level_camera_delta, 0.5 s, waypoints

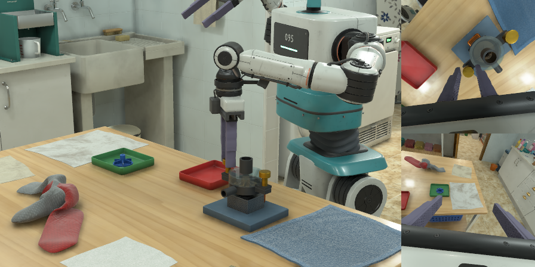R -18 274 2242, -75 54 -38, -50 -10 86, 128. L 65 537 1562, 0 100 0, 18 0 -98, 37. Base. Camera 668, 0 29 96, 100 1 0

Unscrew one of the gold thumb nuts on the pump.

R500500500 L500500500500490500484 B500500500
